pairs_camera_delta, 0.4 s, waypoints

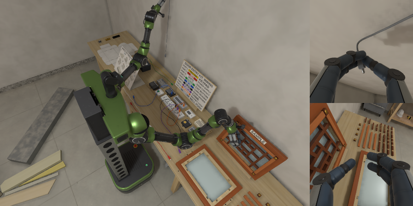R 537 259 1090, 41 91 10, -64 37 -67, 21, tips 0 -20 146, 12 19 146, -12 19 146. L 75 -863 1401, 57 -82 6, -26 -11 96, 0, tips 0 9 144, 12 0 143, -12 -13 146. Base. Camera 1360, 0 -62 -79

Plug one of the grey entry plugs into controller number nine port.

R: position x=+0 y=+0 z=-1 thumb thumb_x=+0 thumb_y=+0 thumb_z=-1 index index_x=+0 index_y=+0 index_z=+0 middle middle_x=+0 middle_y=+1 middle_z=+0 | L: position x=+0 y=-1 z=+0 thumb thumb_x=+0 thumb_y=-6 thumb_z=-2 index index_x=+0 index_y=+0 index_z=-1 middle middle_x=+0 middle_y=+14 middle_z=-7 | base forward=+0 left=+0 turn_left=+0.0
